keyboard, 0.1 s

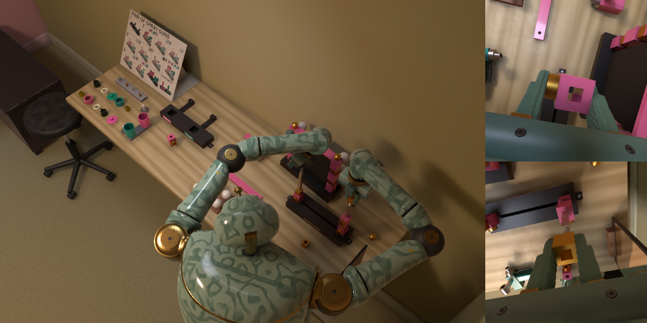R 330 1355 819, 0 100 0, 73 0 -69, 22. L 145 1349 979, -29 91 29, 70 0 72, 40. Base. Camera 1641, -3 81 59, 100 3 0

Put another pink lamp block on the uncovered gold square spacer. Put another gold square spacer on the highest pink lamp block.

R> f3 x3 L> x10
